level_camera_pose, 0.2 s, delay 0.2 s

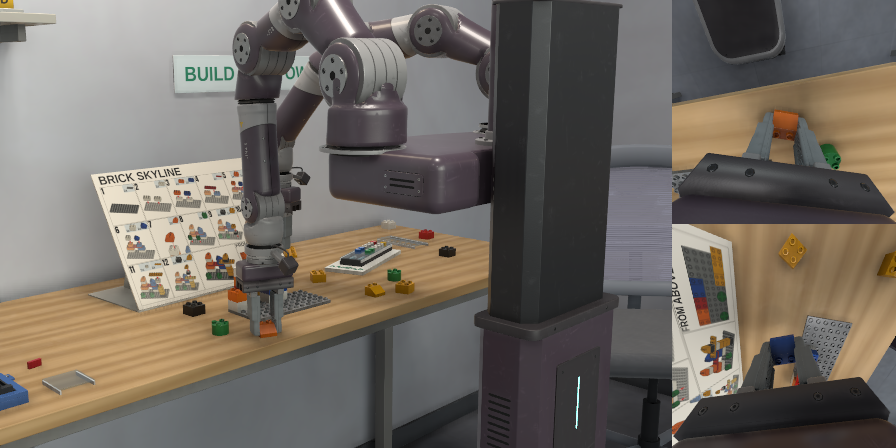R -129 371 1698, -1 100 0, 89 1 -45, 31. L -131 465 1417, 0 100 0, -92 0 -40, 31. Base. Camera 1261, 0 19 98, 100 1 0
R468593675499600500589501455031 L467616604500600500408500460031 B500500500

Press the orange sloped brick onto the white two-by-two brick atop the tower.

R466590658500600499575500434000 L467616604500600500408500461000
